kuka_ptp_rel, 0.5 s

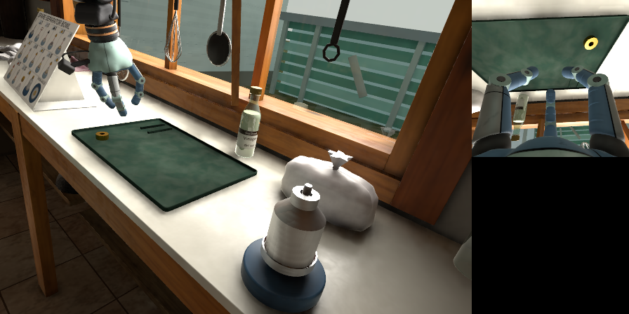R joints -43 2 126 -13 30 -36, 310 277 135, 23 17 -96, 1 98 18, 44, tips 0 -31 147, 26 15 147, -26 16 146. Torso joints 280. Base. Camera 326 -441 351, 34 84 -41, 94 -30 16

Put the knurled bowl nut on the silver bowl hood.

PTP_REL {A1 -10.70, A2 17.17, A3 -14.40, A4 2.75, A5 13.10, A6 1.97}
GRIP(44.1)
